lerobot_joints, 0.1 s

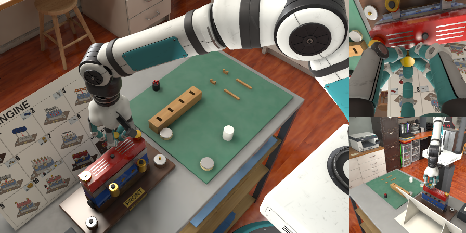R joints -37 34 87 0 59 4, 542 358 212, 1 0 -100, 84 54 0, 18, tips 0 -17 146, 16 -5 146, 11 14 146, -10 14 146, -16 -5 146. Torso joints 757. Base. Camera 43 588 951, 47 -41 -78, -65 -76 1
{"j1.pos": -36.6, "j2.pos": 33.7, "j3.pos": 86.7, "j4.pos": -0.4, "j5.pos": 59.3, "j6.pos": 3.9, "grip.pos": 12, "thumb_x.pos": 0.0, "thumb_y.pos": -16.7, "thumb_z.pos": 145.8, "index_x.pos": 16.1, "index_y.pos": -5.2, "index_z.pos": 146.2, "middle_x.pos": 10.5, "middle_y.pos": 13.7, "middle_z.pos": 146.2, "ring_x.pos": -10.1, "ring_y.pos": 14.1, "ring_z.pos": 146.3, "little_x.pos": -16.3, "little_y.pos": -5.3, "little_z.pos": 146.0, "t1.pos": 757.3, "forward.pos": 0.0, "left.pos": 0.0, "turn_left.pos": 0.0}

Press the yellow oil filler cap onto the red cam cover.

{"j1.pos": -39.6, "j2.pos": 34.2, "j3.pos": 86.8, "j4.pos": 0.1, "j5.pos": 58.8, "j6.pos": 3.1, "grip.pos": 2, "thumb_x.pos": 0.0, "thumb_y.pos": -5.0, "thumb_z.pos": 139.0, "index_x.pos": -1.6, "index_y.pos": 0.8, "index_z.pos": 135.4, "middle_x.pos": -0.4, "middle_y.pos": -1.2, "middle_z.pos": 136.2, "ring_x.pos": 0.7, "ring_y.pos": 0.3, "ring_z.pos": 136.4, "little_x.pos": -0.5, "little_y.pos": -0.3, "little_z.pos": 137.1, "t1.pos": 757.3, "forward.pos": 0.0, "left.pos": 0.0, "turn_left.pos": 0.0}
